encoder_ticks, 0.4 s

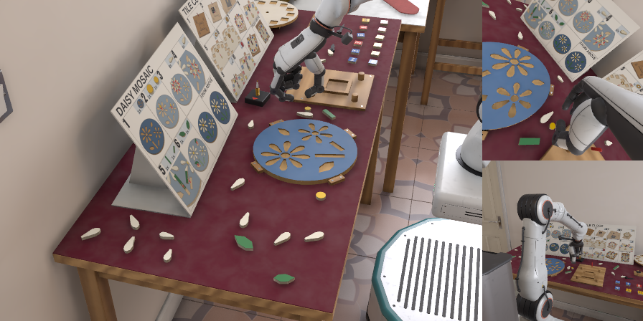R joints 7 2 115 12 47 -60, 572 14 38, -12 -5 -99, 90 43 -13, 14, tips 24 41 154, 25 92 156, 9 62 106, -14 57 94, -30 56 85. Torso joints 321. Base. Camera 241 1462 969, 26 -75 -61, -95 -31 -3
2124,2066,3357,2190,2582,1366,14,24,41,154,25,92,156,9,62,106,-14,57,94,-30,56,85,321,0,0,2048

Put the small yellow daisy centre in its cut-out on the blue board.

2099,2011,3422,2078,2500,1668,14,24,41,155,25,92,157,9,63,105,-14,56,94,-30,55,85,321,0,0,2048
